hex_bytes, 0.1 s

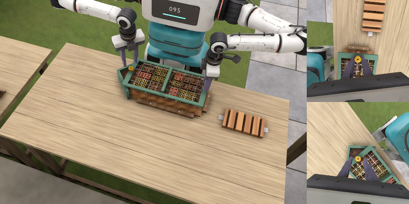R -104 874 811, -3 100 7, 92 0 39, 43. L 241 904 695, 0 100 0, -10 0 -99, 25. Base. Camera 1029, 0 83 56, 100 -1 0

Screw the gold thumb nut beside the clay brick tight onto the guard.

7FC80380380A7C06B9AA3800800800800800800E31800800800
